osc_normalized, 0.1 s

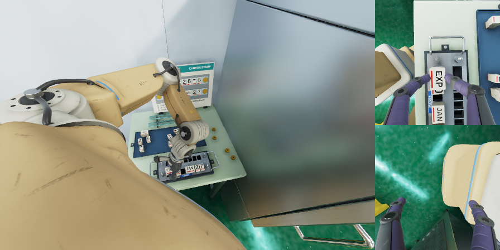R -3 -304 596, 0 0 -100, 0 100 0, 126, tips 0 -74 146, 0 74 147. L 170 262 925, -22 20 -95, 58 82 4, 26, tips 0 22 146, 0 -21 146. Base. Head 43 50. Camera 69 52 1523, 46 44 -77, 68 -73 0

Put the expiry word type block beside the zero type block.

[0.000, 0.000, 0.000, 0.000, 0.000, 0.000, -1.00, 0.000, 0.000, 0.000, 0.000, 0.000, 0.000, 0.000, 0.000, 0.000, 0.000, 0.000, 0.000, 0.82, 0.000, 0.000, 0.000, 0.000, 0.000, 0.000, 0.000, 0.000, 0.000, 0.000, 0.000]
